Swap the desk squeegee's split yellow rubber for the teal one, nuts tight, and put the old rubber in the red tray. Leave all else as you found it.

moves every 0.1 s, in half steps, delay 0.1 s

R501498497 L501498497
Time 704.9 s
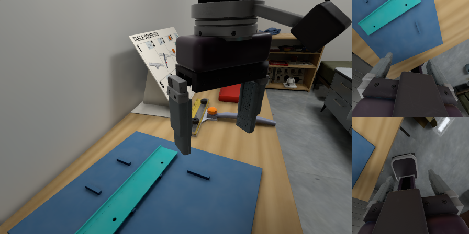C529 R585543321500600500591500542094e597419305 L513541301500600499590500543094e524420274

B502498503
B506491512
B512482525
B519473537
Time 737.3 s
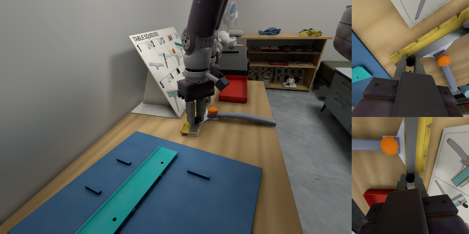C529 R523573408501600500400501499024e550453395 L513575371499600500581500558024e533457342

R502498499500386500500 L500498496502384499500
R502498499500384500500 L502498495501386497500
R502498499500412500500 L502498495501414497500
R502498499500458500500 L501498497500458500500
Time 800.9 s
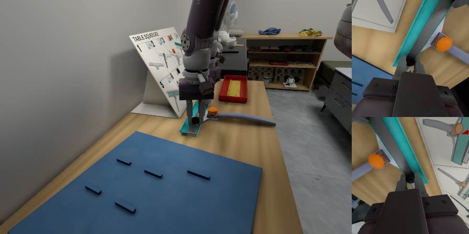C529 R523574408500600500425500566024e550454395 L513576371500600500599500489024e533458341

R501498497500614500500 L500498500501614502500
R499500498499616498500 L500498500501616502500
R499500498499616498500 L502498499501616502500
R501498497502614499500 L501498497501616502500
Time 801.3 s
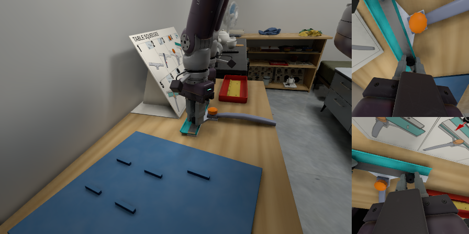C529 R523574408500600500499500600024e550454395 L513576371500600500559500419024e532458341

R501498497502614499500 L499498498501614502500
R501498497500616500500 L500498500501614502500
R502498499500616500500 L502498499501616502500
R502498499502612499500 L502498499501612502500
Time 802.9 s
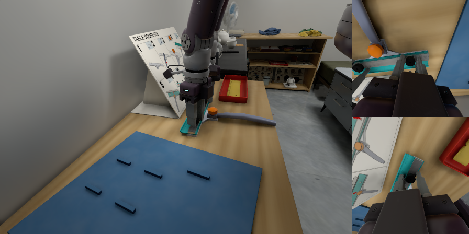C529 R523574408500600500595500533033e550454395 L513576371500600500442500419032e533458341

R501498497500392500500 L501498497502392499500
R499498498500386500500 L501500497502386499500
R499498498500386500500 L501500497500386500500
R501498497500386500500 L501498497500386500500
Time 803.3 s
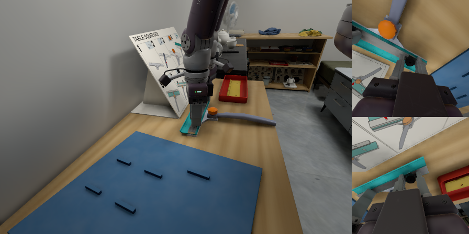C529 R523574408500600500546500589033e550454395 L513576371500600500514500401032e533458341

R502498499498384501500 L502498499500384500500
R502498499498384501500 L502498499502384499500
R502498499500386500500 L501498497502386499500
R501498497501386502500 L501498497502386499500
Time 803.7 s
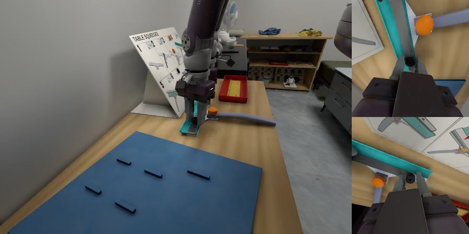C529 R523574408500600499464501593033e550454396 L513576371499600500583501445032e533458341

R501498497501386502500 L501498497499386498500
R501498497500384500500 L501498497499384498500
R501498497500384500500 L499498498502384499500
R501498497500386500500 L500498500502386499500
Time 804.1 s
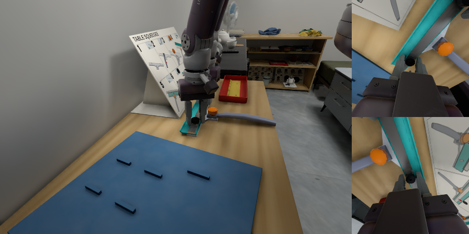C529 R523574408500600500411500545033e550454395 L513576371500600499599500514032e533458341

R502498499500386500500 L502498499502386499500
R502498499500386500500 L501498497500386500500
R502498499498384501500 L501498497500384500500
R501498497498388501500 L502498499502388499500
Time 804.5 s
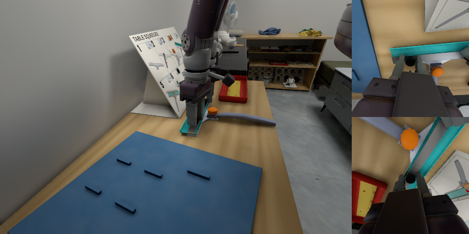C529 R523574408500600500411500455033e549454395 L512576371499600500547501588032e533458341

R499498498500422500500 L502498499502422499500
R501498497501468502500 L501498497
R501498497501494502500 L501498497500494500500
R502498499500500500487 L501498497500500500488
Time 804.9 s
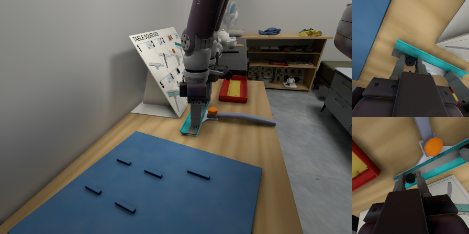C529 R523574408500600500440500420033e549454395 L513576371500600500503500600032e533458341

hold
hold
hold
R501498497500504500494 L502500499500502500494
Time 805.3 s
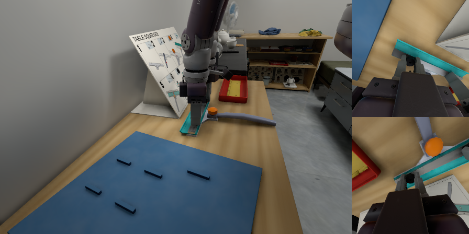C529 R523574408500600500440500420024e550454395 L513576371500600500503500600024e533458341

R501498497500538500500 L502500499500538500500
R501498497500582500500 L501500497500582500500
R501498497500608500500 L501500497500608500500
R501498497502614499500 L501500497500614500500
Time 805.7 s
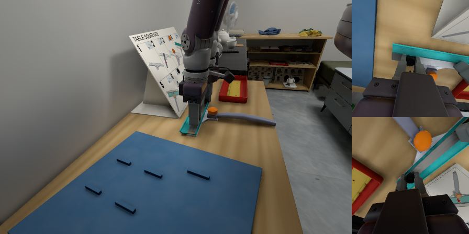C529 R523574408500600500414500449024e550454395 L513576371500600500540500591024e533458341

R501498497502614499500 L502500499501616502500
R501498497502616499500 L502500499499616503500
R501498497500616500500 L502500499499614503500
R501498497500614500500 L502500499498614501500
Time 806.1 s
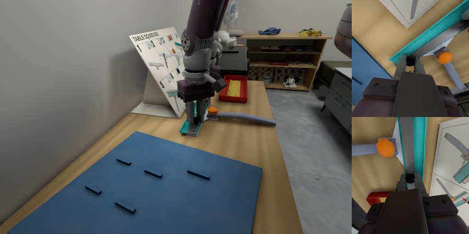C529 R523574408500600500405500530024e550454395 L513576371500600500595500531024e533458341

R499498498500614500500 L502500499500616500500
R499498498500616500500 L501500497501616502500
R501498497500616500500 L501500497501614502500
R501498497500614500500 L501500497499614503500
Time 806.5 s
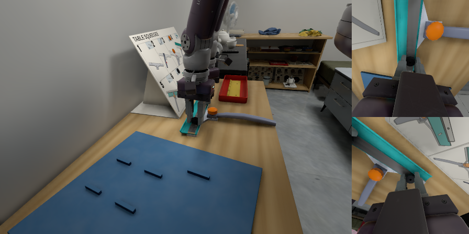C529 R523574408500600500458500591024e550454395 L513576371500600500587500450024e533458341

R501498497500614500500 L501500497499616503500
R501498497500616500500 L502500499501616502500
R501498497500616500500 L502498499500614500500
R501498497500614500500 L502498499500614500500
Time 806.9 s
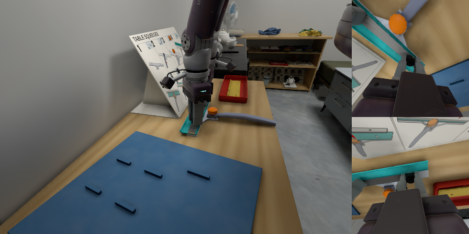C529 R523574408500600500530500595024e550454395 L513576371500600500531500405024e533458341

R501498497500614500500 L500498500501616502500
R501498497500612500500 L499500498501612502500
R501498497500578500500 L501498497500578500500
R499498498500534500500 L501498497500534500500
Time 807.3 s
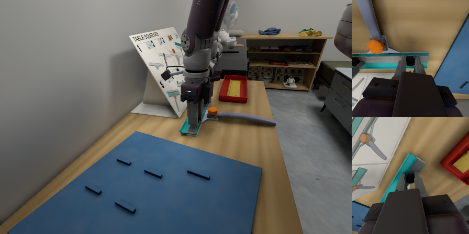C529 R523574408499600500593501536024e550454395 L513576371500600500444500417024e533458341

hold
R502498499
R502498499500500500515 L502498499500500500514
R502498499500500500508 L502498499500500500508
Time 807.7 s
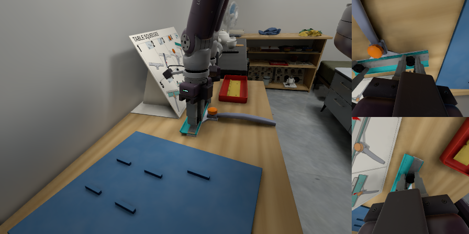C529 R523574408499600500596501529027e550454395 L513576371500600500438500421027e533458341

R501498497500496500500 L501498497500496500500
R501498497500462500500 L501500497500462500500
R501498497500418500500 L501500497500418500500
R502498499500392500500 L502498499500392500500
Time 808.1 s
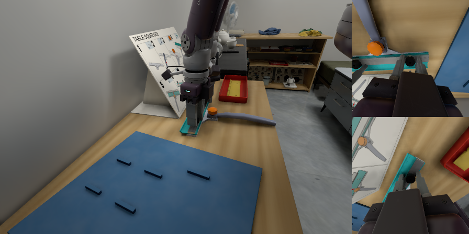C529 R523574408500600500589501546032e550454396 L513576371500600500454500411032e533458341

R502498499500386500500 L500498500500386500500
R501498497500384500500 L499498498502384499500
R501498497500384500500 L501498497502384499500
R501498497500384500500 L501498497500384500500
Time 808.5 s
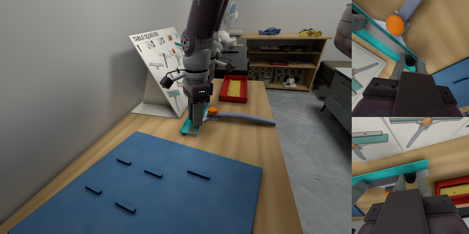C529 R523574408500600500526500597032e550454396 L512576371500600500534500406032e533458341

R502498499500386500500 L501498497500386500500
R502498499500386500500 L502498499500386500500
R501498497500386500500 L502498499502386499500
R501498497500384500500 L501498497502384499500
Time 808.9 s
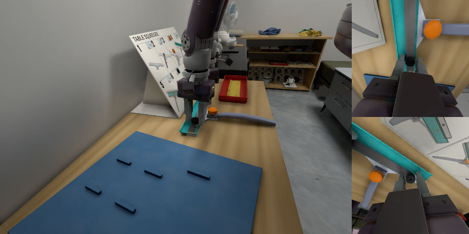C529 R523574408500600500446500584032e550454395 L513576371500600500593500463032e533458341

R501498497500384500500 L501498497502384499500
R500498500499386503500 L501498497499386498500
R500498500498386501500 L501498497499386498500
R502496499500386500500 L501498497502384499500
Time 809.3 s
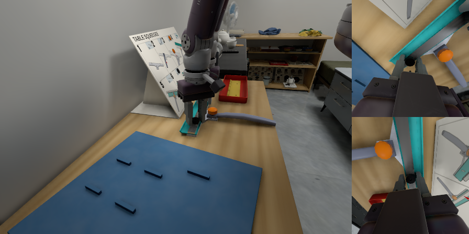C529 R523574408500600500401500516032e550454395 L513576371500600499590500544032e533458341

R501498497500384500500 L502498499502384499500
R501498497501384502500 L501498497502386499500
R501498497498388501500 L501498497500388500500
R501498497500424500500 L501498497500424500500
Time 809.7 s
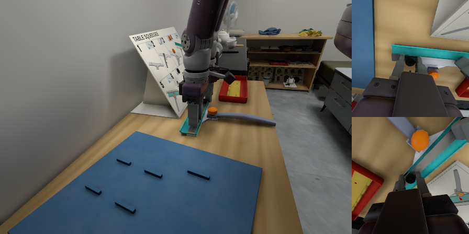C529 R523574408500600500416500445032e549454395 L513576371500600500537500593032e533458341

R502498499500468500500 L502500499500468500500
hold
R501498497500500500488 L502498499502500499488
R501498497
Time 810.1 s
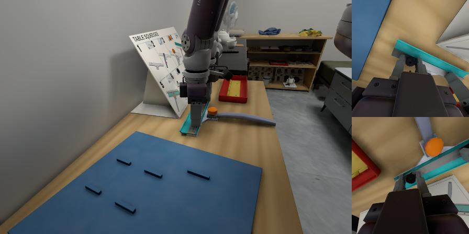C529 R523574408500600500440500420027e550454395 L513576371500600499503501600032e533458341

hold
hold
R501498497500504500494 L499498498500504500500
R501498497500538500500 L499498498500538500494
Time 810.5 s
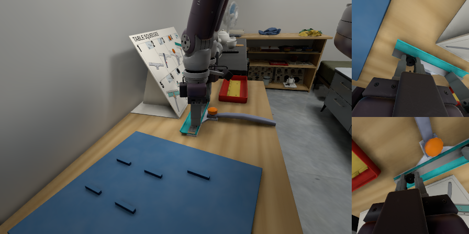C529 R523574408500600500440500420024e549454395 L513576371500600500504500600024e533458341

R501498497500582500500 L501498497500582500500
R502498499501608502500 L502498499501608502500
R502498499502614499500 L502498499499614503500
R499498498502614499500 L501498497499614503500
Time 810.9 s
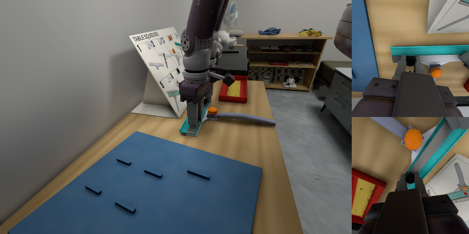C529 R523574408500600500405500468024e550454396 L513576371500600500559500581024e533458341

R499498498502616499500 L501498497498614501500
R501498497500616500500 L501498497498616501500
R501498497500614500500 L502498499498616501500
R501498497500614500500 L502498499501614502500
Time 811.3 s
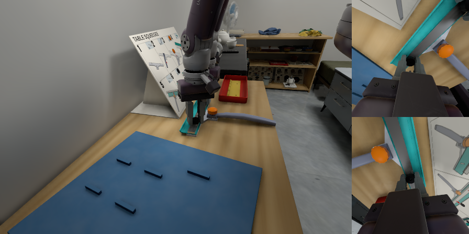C529 R523574408500600500413500549024e550454395 L513576371500600500599500510024e533458341

R501498497500616500500 L502498499501614502500
R501498497502616499500 L500498500501616502500
R501498497499614498500 L500498500501616502500
R501498497500614500500 L501498497501614502500
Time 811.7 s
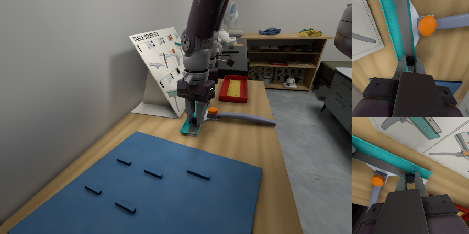C529 R523574408500600500478500598024e550454395 L513576371500600500574500433024e533458341

R501498497500616500500 L502498499501614502500
R501498497500616500500 L501498497501614502500
R501498497500616500500 L500498500501616502500
R501498497500614500500 L500498500501616502500
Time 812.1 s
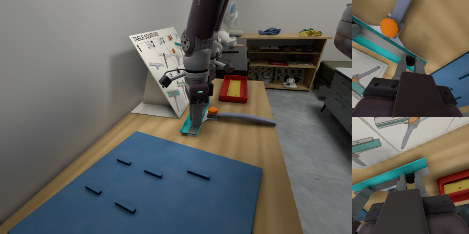C529 R523574408500600500558500582024e550454395 L513576371500600500500500400024e533458341

R501498497502612499500 L500498500501612502500
R501498497502578499500 L502498499501576502500
R501498497500532500500 L501498497500532500500
R501498497500506500500 L501498497500508500500
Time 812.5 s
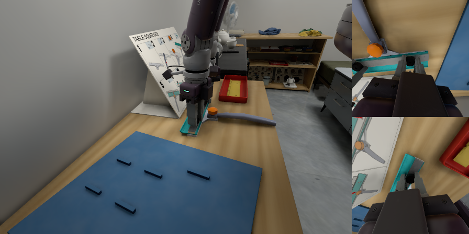C529 R523575408500600500596500530024e550454395 L513576371500600500439500420024e533458341

hold
hold
R501498497500500500515 L502498499500500500514
R501498497500500500508 L502498499500500500508
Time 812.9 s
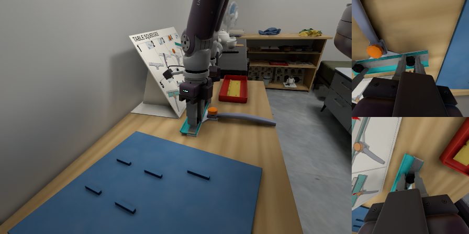C529 R523575408500600500596500529024e550454395 L513576371500600500438500421024e533458341

hold
hold
R502498499500496500500 L501498497500496500500
R502498499500462500500 L501498497500462500500
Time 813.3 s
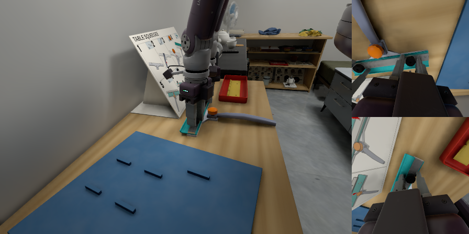C529 R523575408500600500596500529032e549454395 L513576371500600500438500421032e533458341

R502498499500418500500 L501498497500418500500
R501498497500392500500 L501498497502392499500
R501498497500386500500 L501498497502386499500
R499498498500386500500 L501498497500384500500
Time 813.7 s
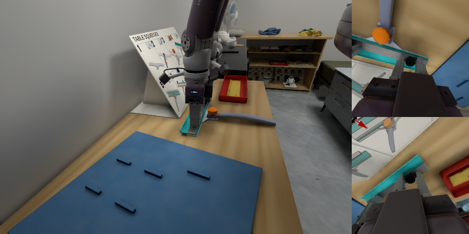C529 R523575408500600500563500578032e549454395 L513576371500600500493500400032e533458341

R500498500500386500500 L502498499500384500500
R502498499500384500500 L502498499500386500500
R501498497500384500500 L501498497500386500500
R501498497500386500500 L501500497502386499500
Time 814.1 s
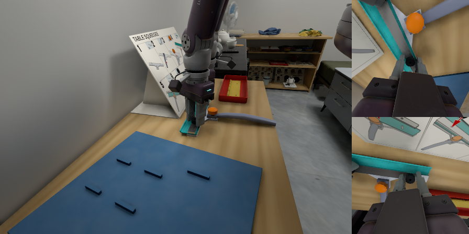C529 R523575408500600500484500599032e549454395 L513576371500600500570500428032e533458341

R501498497500386500500 L501500497502386499500
R502498499500386500500 L501498497501384497500
R502498499500384500500 L502498499499384498500
R502498499500384500500 L500498500500384500500
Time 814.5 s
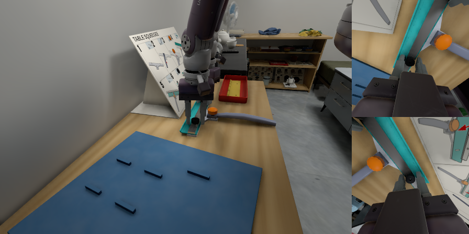C529 R523575408500600500416500555032e549454395 L513576371500600500600500504032e533458341

R501498497500384500500 L499498498500386500500
R501498497498386501500 L501498497502386499500
R501498497498386501500 L501498497502386499500
R501498497500386500500 L502498499502384499500
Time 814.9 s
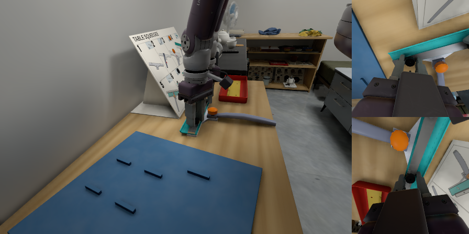C529 R523575408500600500403500474032e549454396 L513576371500600500564500577032e533458341

R501498497500388500500 L502498499502388499500
R502498499500422500500 L501498497500424500500
R502498499 L501498497500468500500
R501498497501494502500
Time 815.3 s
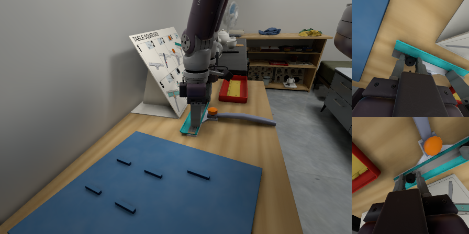C529 R523575408501600500439500420032e549454395 L513576371500600500504500600032e533458341

R501498497501500502488 L502498499500500500488
L501498497
hold
hold
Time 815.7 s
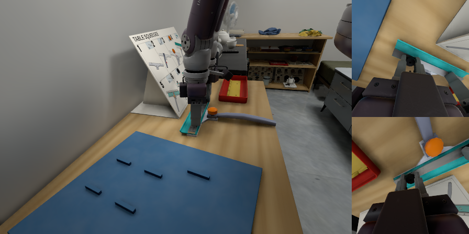C529 R523575408500600500440500420024e549454395 L513576371500600499503501600024e533458341

R502496499500504500494 L501498497500504500494
R502496499500538500500 L501498497500538500500
R499498498500582500500 L501498497500582500500
R499498498500608500500 L501498497501608502500
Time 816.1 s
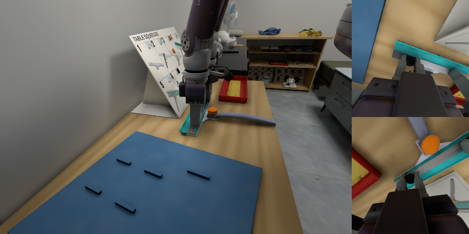C529 R523575408500600500426500433024e549454395 L513576371500600500522500598024e533458341

R501496497500614500500 L501498497501614502500
R502496499500614500500 L501498497500614500500
R502498499500616500500 L501498497498614501500
R501498497502616499500 L501498497498614501500
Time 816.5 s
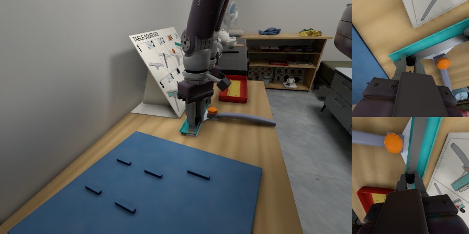C529 R523575408500600500400500509024e550454395 L513576371500600500586500550024e533458341

R501498497501614497500 L501498497499616503500
R501498497500614500500 L501498497499616503500
R502498499500616500500 L502498499501616502500
R502498499500616500500 L502498499501614502500
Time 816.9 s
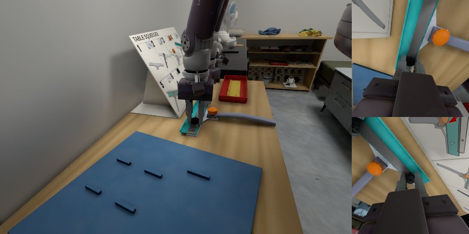C529 R523575408500600500440500580024e549454395 L513576371500600500595500469024e533458341

R501498497500614500500 L499498498499614503500
R501498497500614500500 L499498498499616503500
R501498497499614498500 L502498499501616502500
R501498497500616500500 L502498499500614500500
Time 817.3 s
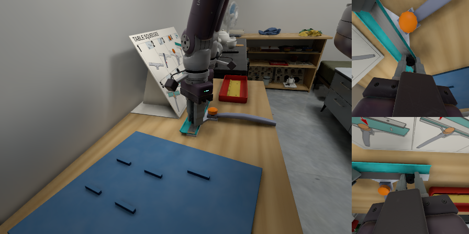C529 R523575408500600500519500598024e549454395 L513576371500600499540500409024e533458341

R501498497502616499500 L502498499500614500500
R501496497502616499500 L500498500501614502500
R501496497500612500500 L502498499501612502500
R501498497500576500500 L502498499500578500500
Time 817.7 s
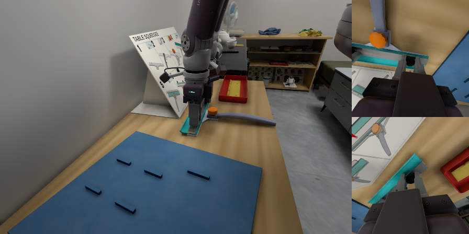C529 R523575408500600500586500551024e549454395 L513576371500600500460500408024e533458341

R501498497500532500500 L501498497500534500500
hold
hold
R501496497500500500514 L502498499500498500515
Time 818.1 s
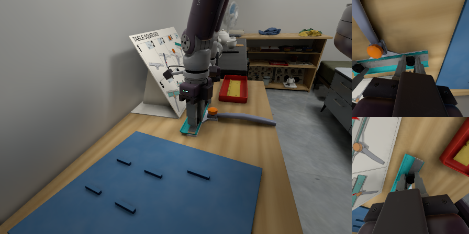C529 R523575408500600500596500529024e549454395 L513576371500600500438500421024e533458341

R501496497500500500508 L502498499500498500508
hold
hold
R502500499500496500500 L501498497500498500500
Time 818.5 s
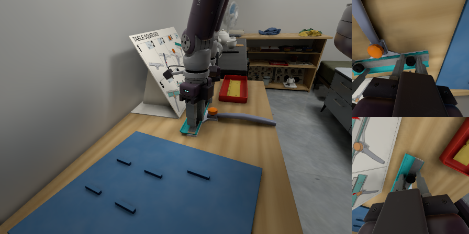C529 R523574408500600500596500529032e549454395 L513576371500600500439500421032e533458341

R502500499500462500500 L499498498500464500500
R499498498500418500500 L499498498502418499500
R499496498500392500500 L501498497502392499500
R501498497500386500500 L501498497500386500500
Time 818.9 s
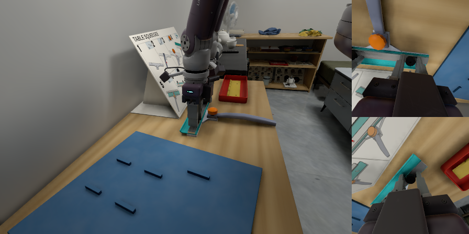C529 R523575408500600500578500563032e549454395 L512576371500600500473500404032e533458341

R502498499500386500500 L502500499500384500500
R502498499500386500500 L502500499500384500500
R502498499500384500500 L501498497500386500500
R501498497500384500500 L501498497502386499500
